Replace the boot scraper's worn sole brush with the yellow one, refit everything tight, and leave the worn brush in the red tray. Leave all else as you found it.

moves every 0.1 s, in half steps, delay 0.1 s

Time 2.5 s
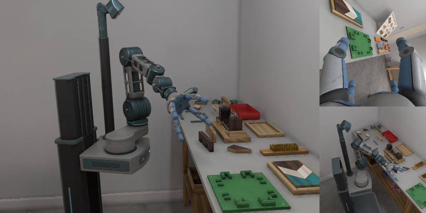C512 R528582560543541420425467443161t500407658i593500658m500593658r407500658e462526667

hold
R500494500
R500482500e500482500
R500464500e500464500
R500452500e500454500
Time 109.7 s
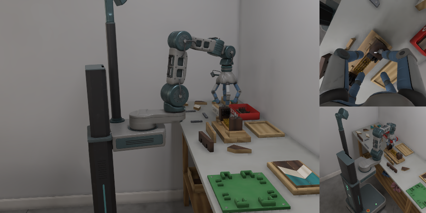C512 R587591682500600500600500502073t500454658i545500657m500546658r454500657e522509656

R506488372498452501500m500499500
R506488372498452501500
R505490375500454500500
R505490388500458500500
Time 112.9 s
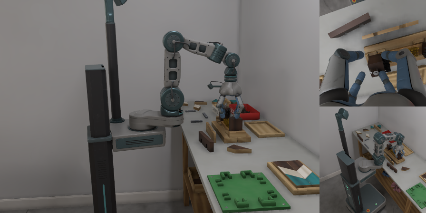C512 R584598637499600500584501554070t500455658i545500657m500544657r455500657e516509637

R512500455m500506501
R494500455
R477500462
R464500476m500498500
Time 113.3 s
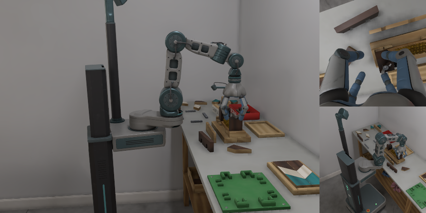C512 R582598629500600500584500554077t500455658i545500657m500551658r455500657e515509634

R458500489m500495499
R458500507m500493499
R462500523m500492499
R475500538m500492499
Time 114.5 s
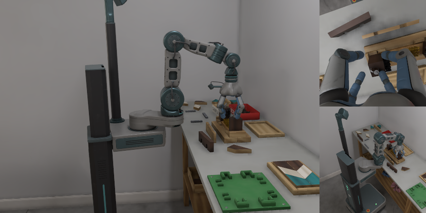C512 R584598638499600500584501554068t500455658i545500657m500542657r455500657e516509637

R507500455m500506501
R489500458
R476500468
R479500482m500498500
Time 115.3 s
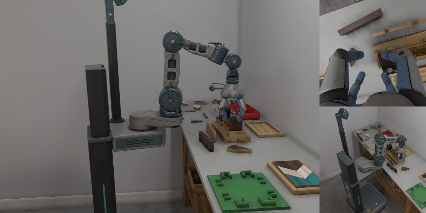C512 R582598629500600500585500553076t500455658i545500657m500549658r455500657e514509634

Rm500492499
Rm500492499
Rm500493499
Rm500493499
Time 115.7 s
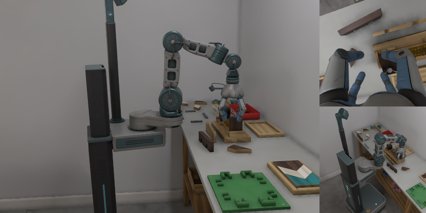C512 R582598629500600500585500553072t500455658i545500657m500546658r455500657e514509634

hold
Rt500507500i493500500m500497499r507500500
R499496498t500512500i488500500m500499499r512500500
R499494498t500512500i488500500r512500500
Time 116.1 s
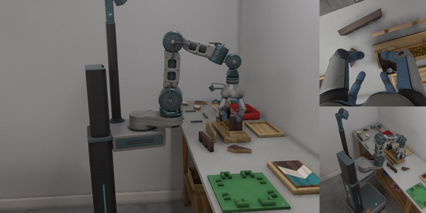C512 R582598629499600500585501553064t500463658i538500657m500546658r462500658e514509634

R501488497t500512500i488500500m500499500r512500500
R502484499t500512500i488500500m500499500r512500500
R505482504500496500500t500512500i488500500m500499500r512500500
R507484510500492500500t500501500i497500500m500497500r503500500
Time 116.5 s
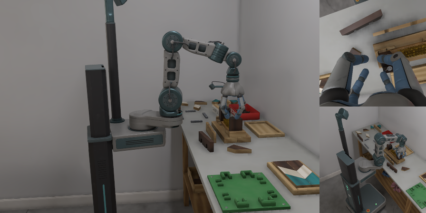C512 R582595629500600500584500554051t500476658i526500658m500545658r474500658e514509634

R511490517500488500500t500507497i489500496m500484497r511500496
R513496520500488500500t500504500i495500500m500494500r505500500
R514498522500486500500t500504500i496500500m500488500
R514500522500486500500t500501501m500491501
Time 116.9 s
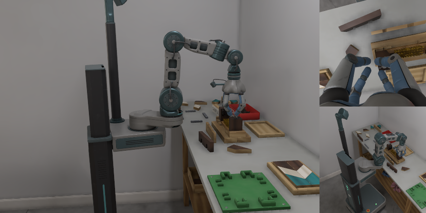C512 R585594633500600500578501563035t500481657i519500657m500534657r481500657e516509635

R512500523500486500500i500500501m500489501
R512500523500486500500m500488500
R512498523502488499500t500504498i494500498m500495498r506500497
R513498520502488499500t500511494i483500491m500486492r517500491
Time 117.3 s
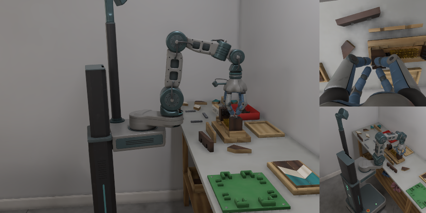C512 R587594638500600500572500569023t500481657i519500657m500523657r482500657e518509637

R510500515500490500500t500501500i497500499m500496499r503500499
R507500512500492500500t500496502i505500502m500498502r495500502
R505498509r491500504
R502500504500498500500
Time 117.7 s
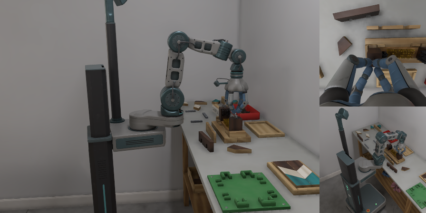C512 R589593640500600500568500573019t500482657i517500656m500519657r484500656e520509637

R501506502500498500500
R500514500
R500522500
R500526500
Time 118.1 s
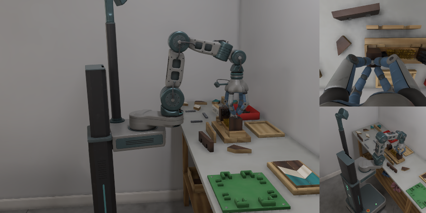C512 R589596640500600500568500574020t500481657i519500657m500519657r482500657e521509637

R500522500
R500514500500508500500
R499506498499538498500
R500502500499566498500
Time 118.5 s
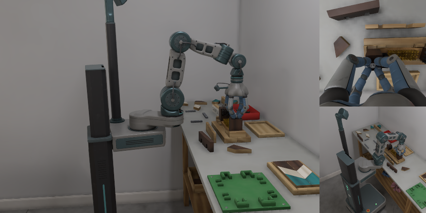C512 R589600640500600500576500566020t500481657i519500657m500519657r481500657e522509638

R500500500500580500500
R500500500500584500500
R500500500500584500500e501498506
R500500500500584500500
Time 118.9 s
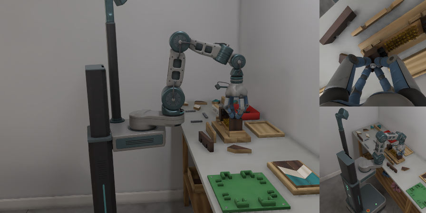C512 R589599641500600500599500512020t500481657i519500657m500519657r480500658e522509640

R499500498500584500500
R500500500500584500500
R500500500500584500500
R500500500500584500500
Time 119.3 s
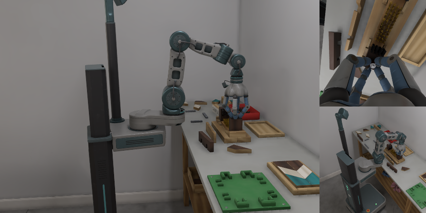C512 R589599640500600500588500453020t500481657i520500658m500519657r480500658e522509643

R500500500500584500500i498500500
R500500500500576500500
R500500500500548500500i497500499r502500499
Rr503500499
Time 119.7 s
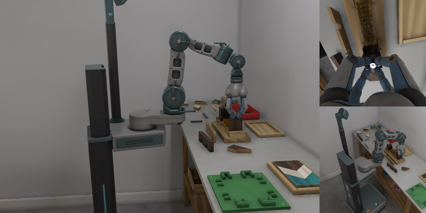C512 R589599641500600500555500417020t500481657i521500658m500519657r479500658e522509646

hold
Ri496500499r504500499
Rt500498501i498500499m500501500r503500499
R500500500500496500500t500486501i511500499m500513500r490500499
R500500500500484500500t500475500i527500498m500525500r474500498
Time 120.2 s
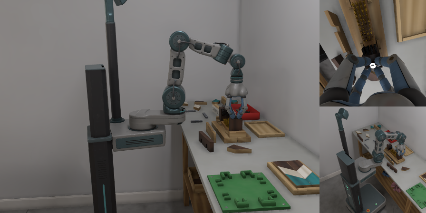C512 R589599640500600500556500417021t500480658i521500658m500520657r479500658e522509646

R500486500500474500500t500470500i537500497m500535500r460500497
R500466500500468500500t500473500i537500498m500531500r463500498
R485444501497470486500t500481500i520500500r480500500
R464426506492472464500i508500501r494500501
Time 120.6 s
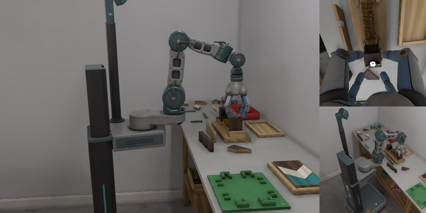C512 R589593640504600499573497432093t500444658i560500656m500556658r439500656e516508645

R447416506487474448500i500500501e319524480
R440420507486474441500e309554449
R448434505487476446500e337576438
R457446505485480456500e381584453
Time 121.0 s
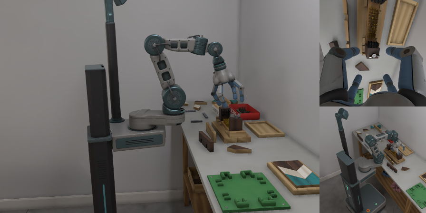C512 R578576642543590495576460448101t500440658i560500657m500560658r440500657e479518637

R472464506488486470500e429570477
R486480503494494485500
R496490500497498495500
R498496501
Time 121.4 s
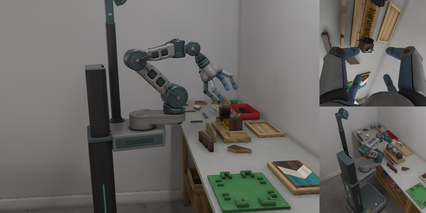C512 R574571642557582493572447456101t500440658i560500657m500560658r440500657e469529634

hold
R500500500
hold
hold
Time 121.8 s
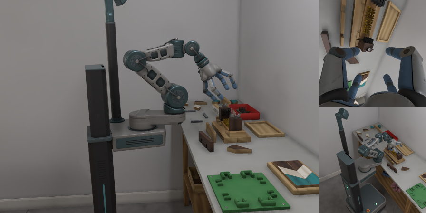C512 R574571642557582493572446456101t500440658i560500657m500560658r440500657e469529635

hold
hold
hold
hold
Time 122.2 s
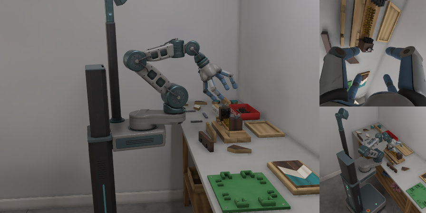C512 R574571642557582493572446456101t500440658i560500657m500560658r440500657e469529635

hold
